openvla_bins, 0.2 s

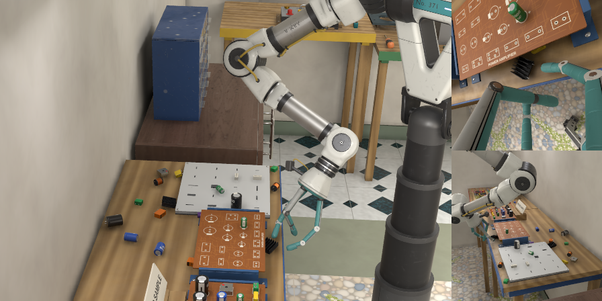R 135 224 1814, -55 83 7, 61 34 72, 62, tips 0 45 164, 29 17 200, -29 17 200. Base. Camera 1033, 2 -89 -45

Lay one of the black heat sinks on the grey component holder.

126 128 127 128 128 128 90 128 128 128 128 128 128 128 128 128 128 128 128
